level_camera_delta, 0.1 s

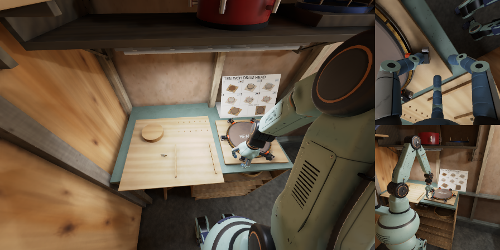R 294 640 295, 0 100 0, -88 0 -47, 49, tips 0 -36 148, 26 15 147, -27 15 146. Base. Head -5 50. Camera 708, 0 77 64, 100 0 0

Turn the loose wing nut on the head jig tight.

R488501510500500500496t500507498i500500500m500500500 B500500500 E500500
